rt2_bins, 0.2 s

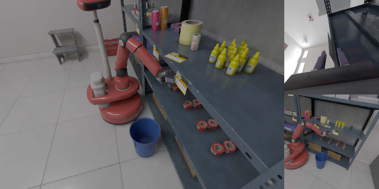R 300 -609 757, 0 -90 44, 100 0 0, 36. Camera -3 -1126 1172, 17 73 -66, 97 -26 -4

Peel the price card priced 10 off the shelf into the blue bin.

0 128 128 128 128 128 128 255
